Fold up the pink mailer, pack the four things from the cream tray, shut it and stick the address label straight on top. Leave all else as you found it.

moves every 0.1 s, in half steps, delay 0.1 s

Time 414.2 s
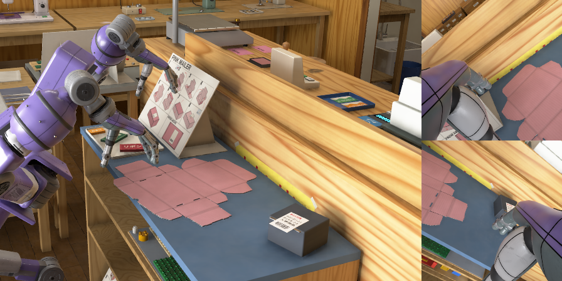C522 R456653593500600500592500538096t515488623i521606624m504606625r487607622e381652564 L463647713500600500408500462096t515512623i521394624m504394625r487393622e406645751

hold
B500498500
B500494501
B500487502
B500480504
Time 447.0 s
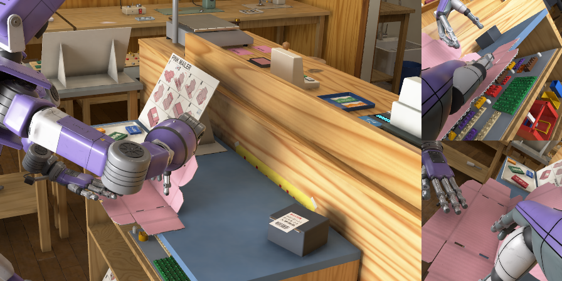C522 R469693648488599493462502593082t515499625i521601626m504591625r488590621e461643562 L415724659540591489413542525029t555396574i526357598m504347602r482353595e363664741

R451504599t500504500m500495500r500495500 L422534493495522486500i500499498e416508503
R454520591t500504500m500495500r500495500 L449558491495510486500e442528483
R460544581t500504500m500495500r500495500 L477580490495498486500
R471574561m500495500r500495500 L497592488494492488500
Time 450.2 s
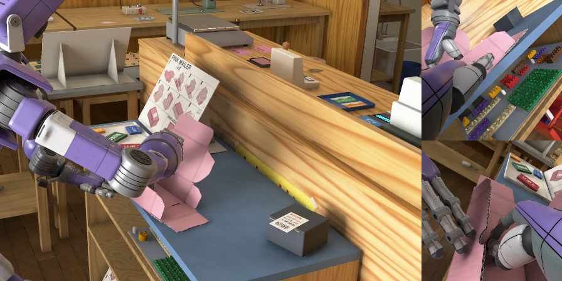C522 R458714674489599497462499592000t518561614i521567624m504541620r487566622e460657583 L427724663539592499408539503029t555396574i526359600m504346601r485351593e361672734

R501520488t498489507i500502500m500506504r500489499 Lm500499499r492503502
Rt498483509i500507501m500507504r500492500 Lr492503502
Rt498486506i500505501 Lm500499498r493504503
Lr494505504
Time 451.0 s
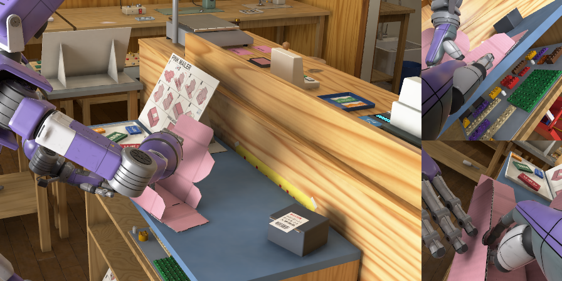C522 R458714674489599496462499592000t517546622i521572625m504546623r487557621e460657584 L428723663539592499408539503027t555396574i526359600m504349605r480355596e361672734

L566504536498498499500r497499496
Rt501507497i500494499m500501500 L555504527500496487500m500497496r496499498e512492504
Rt503521490i500486497m500497498 L533510516499496479500r492500500e498506496
Rt505530482i500480494m501493496 L509514502496496472500m496497496r492501502e484520485
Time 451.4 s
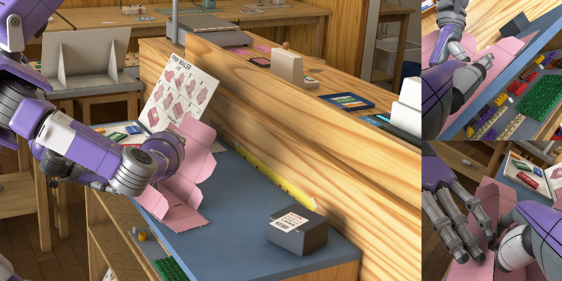C522 R459715674489599496462500593000t516550621i521566624m504546623r487555621e460657584 L437723666550587500414550504027t555396574i526359600m510350606r484355594e362672734

Rt504527483 L488520493496500472500m495496495r492500501
Rt503519487i500488496 L464528485496508476500m495496495r494501502
R493514492t503516489m500496498 L446532481495512486500m497496495
R492508491497500500500 L435522485498504506500m499497496r498504505
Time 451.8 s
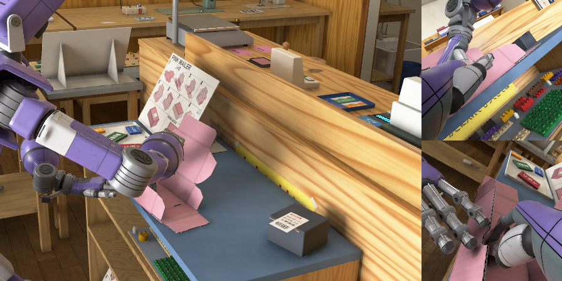C522 R458715674489599495462500593000t517559617i522565623m505543621r488552620e460657584 L431727663565576496424565506028t555396574i526359600m504348604r478354594e356676732

R492500491500500497500r500502502 L436506488498496522500r499503504e474498505
R493494492501500496500 L435500490501492528500e478496506
R494488495501500496500 L442500493501490528500r503500501
R497484498501500496500 L461504498501486528500r505499500
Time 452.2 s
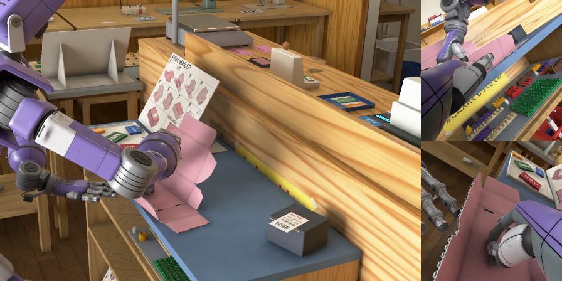C522 R457714672492600496462501593000t517559617i522565623m505542621r488554622e460656581 L417728662551586498414551503027t555396574i526359600m504349605r477356598e350676732

R502486501502500497500t502512492i499490497m500498499 L486506505500486526500r505499500
R516494505502500497500t498484507i499502502m499508504r500497500 L511504511501492516500
R530498510502500497500t497483507 L532500517r501500500
R534500511i500501502 L540500521
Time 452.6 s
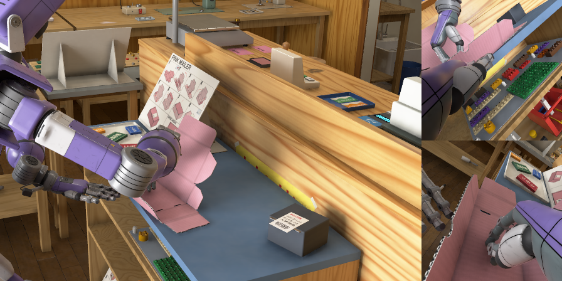C522 R460712673495600498462500593000t517551621i521566625m504547623r488552622e460655582 L418729664541591502409541497027t555396574i526359600m504349605r482355598e352676732

R534500511500500497500i500497501e507492518 L540500521e523488510
R534502511501500496500i500495501e507492518 L540500521e524488511
R529502512i500493500 L535500517
R515502507t499496500i500492499 L520500510
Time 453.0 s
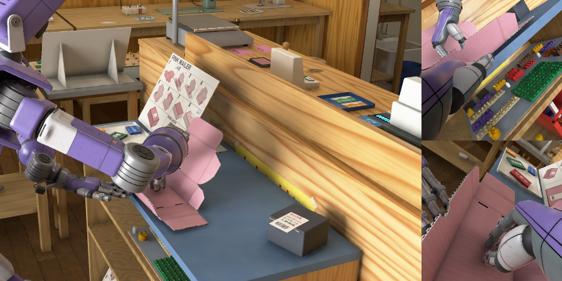C522 R467712676497600498462500593000t515543623i521562626m504550625r488551622e461654585 L426729668541591502409541497027t555396574i526358600m504349605r482355598e356674734

R506500502t499496500i500492499
Rt499497501i500493500
Rt499497501i500495500
Rt500502500i500497499m500499500
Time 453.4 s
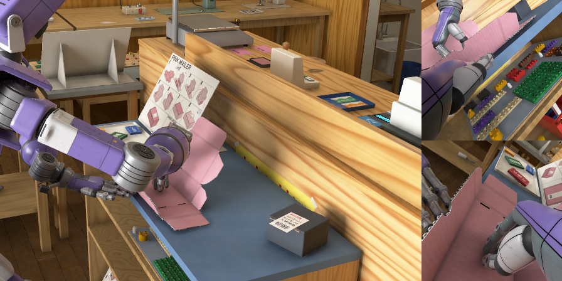C522 R468712676497600498462500593000t514539624i521553626m504550625r488551622e462654586 L427729668541591502409541497027t555396574i526358600m504349605r482355598e356673734

Rt503519493i499489495m501495498
Rt505533484i498483491m501491495 Le479508491
Rt506534480i498481490m501490494 Le452520483
Rt504524487i498486493m500493496 L500500500e437526474
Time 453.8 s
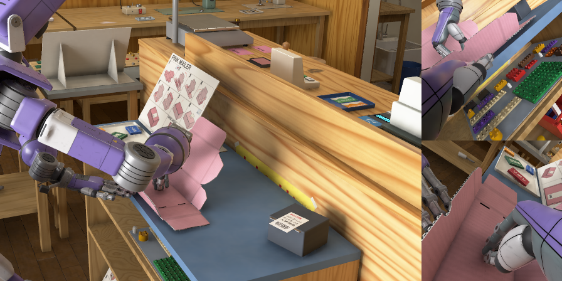C522 R468712676497600498462500593000t515546622i522551625m505549625r488551622e461654586 L427729668541591502409541497028t555396574i526358599m504349605r482355598e352675732

Rt502514493i498491496m499495498 Le433526469
Rt500504497i499495498m498498499 Le437524464
Rt500495500i499501500m499501500 Le438524459
Rt500495500 Le437524454
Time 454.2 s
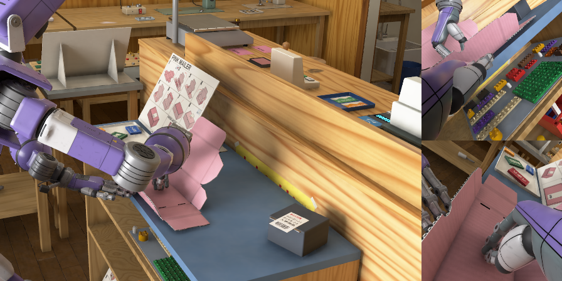C522 R468712676497600498462500593000t514544622i522552625m503549625r488551622e461654586 L427729668541591502409541498028t555396574i526358599m504349605r482355598e338680726

Rt500497501 Le441522449
Le442520445
Rt500503500i500498500m500499500 Le445518440
Rt502518493i499490496m501495498 Le449516435
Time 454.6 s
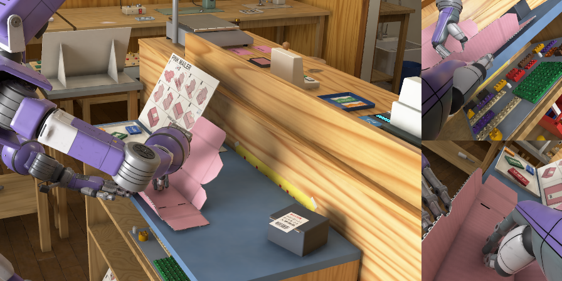C522 R468712676497600498462500593000t514542622i522553625m503550625r488551622e461654586 L427729668541591501409541498028t555396574i526358599m504349605r482355598e327684715

Rt504530483i498482491m501490495 Le451516429
Rt504526485i498484492m501491495 Le455514427
Rt503516492i499489495m502494497 Le462510425
Rt503506497i504493498m502497499 L500500500e466508423
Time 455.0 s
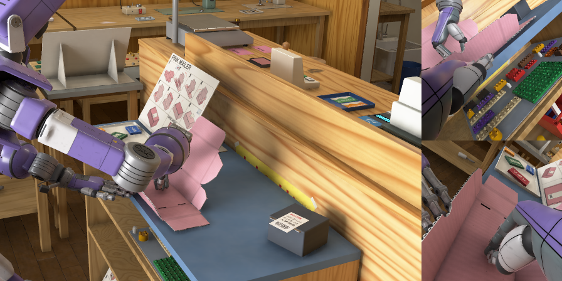C522 R468712676497600498462500593000t512548620i517553625m502549625r488551622e462654586 L427729668541591501409541498028t555396574i526358599m504349605r482355598e318687700

Rt502498500i505498500m502499500 Le472506422
Rt500492501i501502501m501501500 Le478504424
Rt499493501 Le482502425
Le486500426
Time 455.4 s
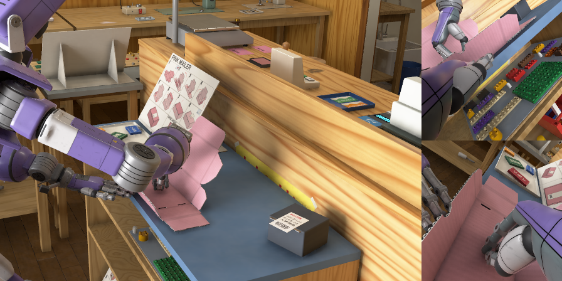C522 R468712676497600498462500593000t514544620i523553626m504549625r488551622e461654586 L427729668541591501409541497028t555396574i526358599m504349605r482355598e313688689

Ri499500500 Le493498431
Rt500509497i499493497m500496499 L499500502500502500500e493496447
Rt499495502i500498500m500500501 L483496512500514503500e486492527
Ri500499501 L469490524500530503500e483480616
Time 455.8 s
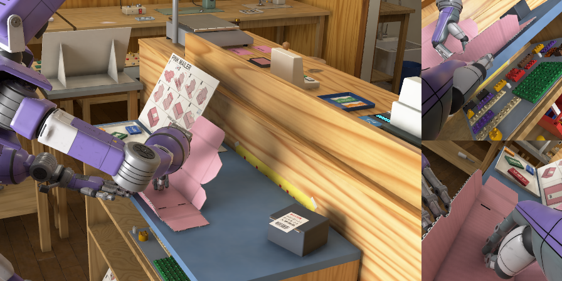C522 R468712676497600498462500593000t513542621i522551625m504550625r488551622e462654586 L426729669541591500409541501028t555396574i526358599m504349605r482355598e310687678

Rt499494502m500501500 L460486532501538506500e488464665
Rt500498502 L460484535501538506500e500448670
Rt501500501 L460480542501538508500e512428671
Rt501502501 L459474557503538510500
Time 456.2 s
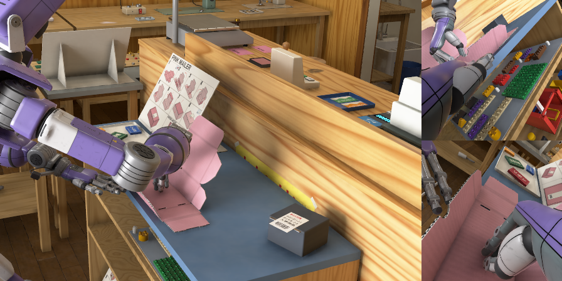C522 R468712676497600498462500593000t513536624i522550626m504550625r488551622e462654586 L417725676536593491411537526028t555396574i526358599m504349605r482355598e309677712

Rt501504500i500501500 L459464572505538514500
Rt501504500 L457460581507536518500i501498497
Rt501504500 L466458577508530516500
Rt502505499i499499499m500499499 L473464568506522515500
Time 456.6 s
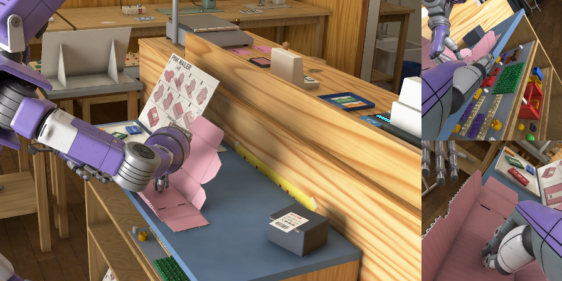C522 R468712676497600498462501593000t514539624i521548625m504551625r488551622e462654586 L409718691524596488417526549028t555396574i527358599m504349605r482355598e318649743

L479466560506520512500i500498497
Rt502504499i499500500 L485462562504518511500
Rt501504498i501500500 L495458562505516509500
Ri501500500 L499452563505516509500
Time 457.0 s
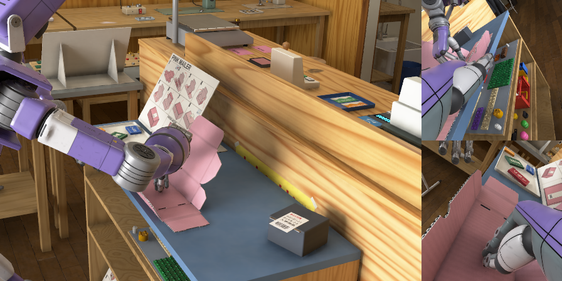C522 R468712676497600498462500593000t514539624i521548625m504550625r488551622e462654586 L405710704515598490422518560027t555396574i526359600m504349605r482355598e322630750

L500444568505518509500
L502436575505520509500
L505452552505516506500
L501480521
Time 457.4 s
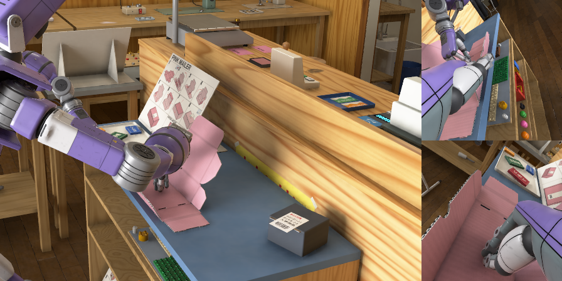C522 R468712676497600498462500593000t513539624i521548625m504550625r488551622e461654586 L406698717508599493430511570027t555396574i526359600m504349605r482355598e322621750

hold
hold
L501500498
Lt509506503i500501501m500499498
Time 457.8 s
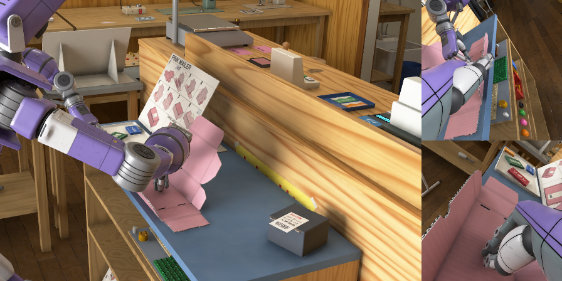C522 R468712676497600498462500593000t513539624i521548625m504550625r488551622e461654586 L405698718508599493430510571027t555396574i526359600m504349605r482355598e322621750

Lt523529519i498512512m500507506r501505505
Ri500501500 Lt517559537i496521517m500521515r503514513
Rt501503499 Lt485584546i495529519m500533517r504525518
Lt446587533m500533511r504531518
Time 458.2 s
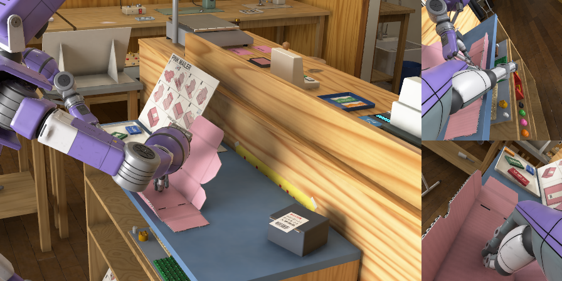C522 R468712676497600498462500593000t513539624i521548625m504550625r488551622e461654586 L406698718508599493430510571059t573450610i523381618m504371622r485369610e322621750

Ri500501500 Li499513506m500520504
Lt464530501m500509501r501513505
Lt485513497m500504500
Lt492506498m500503500
